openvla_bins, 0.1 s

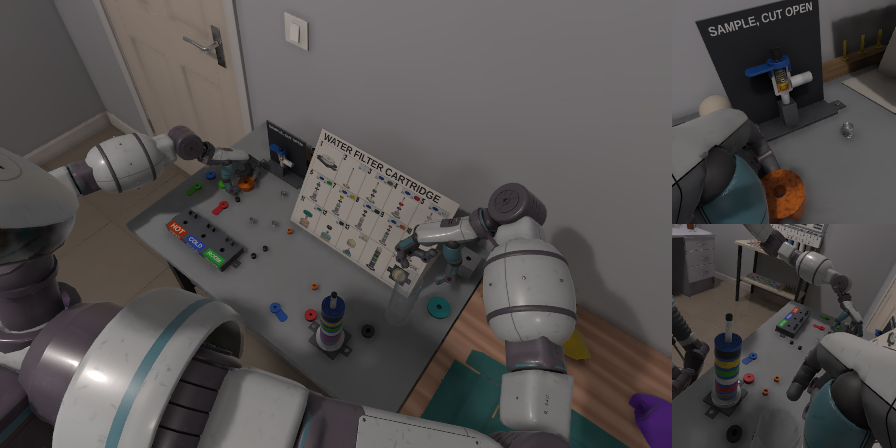R 193 108 946, -18 78 60, -88 -40 25, 37, tips 22 18 143, 23 98 144, 9 54 92. L -297 -128 1394, 21 75 63, -68 57 -45, 30, tips 24 -23 136, 24 -93 137, 9 -54 92. Base. Camera 1063, 4 -59 -81

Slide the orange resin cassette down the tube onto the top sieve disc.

128 128 128 128 128 128 80 128 128 128 128 128 128 128 128 128 128 128 128 128 128 128 31 128 127 127 128 129 127 128 128 128 128 128 128
